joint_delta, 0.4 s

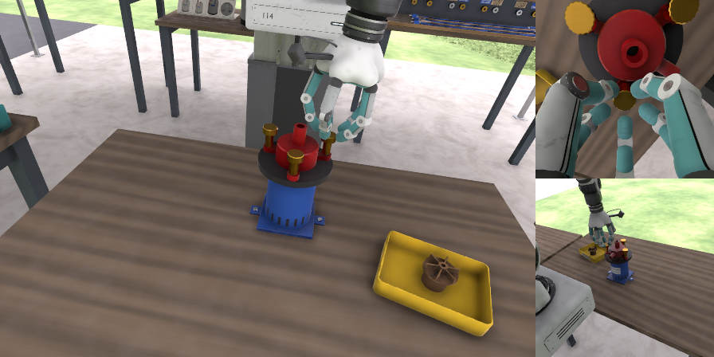R joints -20 26 114 -10 40 -130, 522 137 206, 4 -10 -99, -92 38 -8, 32, tips 0 -23 146, 23 -7 146, 15 19 147, -14 20 146, -23 -7 147. Torso joints 776. Base. Camera 1047 107 475, -79 -11 -60, -19 98 7

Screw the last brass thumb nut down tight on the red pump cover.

R501515501498482412499t500501500i500500500m500500500r500500500l500500500 B500500500
